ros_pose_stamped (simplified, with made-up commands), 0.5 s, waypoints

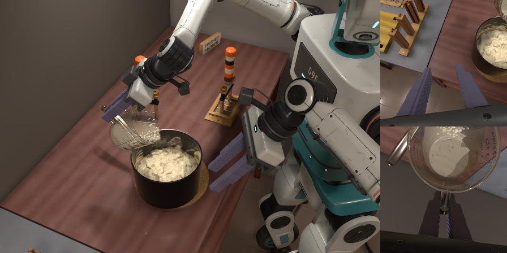R 649 -70 278, 66 -18 -73, 27 96 0, 12. L 433 197 303, 56 -9 -83, -17 -99 0, 44. Base. Camera 587 686 941, -14 -71 -69, -98 19 0
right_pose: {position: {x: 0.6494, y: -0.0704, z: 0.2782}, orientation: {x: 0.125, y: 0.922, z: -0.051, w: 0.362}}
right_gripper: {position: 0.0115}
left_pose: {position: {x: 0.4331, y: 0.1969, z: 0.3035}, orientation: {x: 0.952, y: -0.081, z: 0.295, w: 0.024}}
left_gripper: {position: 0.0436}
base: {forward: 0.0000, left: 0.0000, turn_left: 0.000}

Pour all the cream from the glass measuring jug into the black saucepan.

right_pose: {position: {x: 0.6808, y: -0.0803, z: 0.2589}, orientation: {x: 0.134, y: 0.974, z: -0.027, w: 0.181}}
right_gripper: {position: 0.0000}
left_pose: {position: {x: 0.4330, y: 0.1970, z: 0.3035}, orientation: {x: 0.952, y: -0.081, z: 0.294, w: 0.024}}
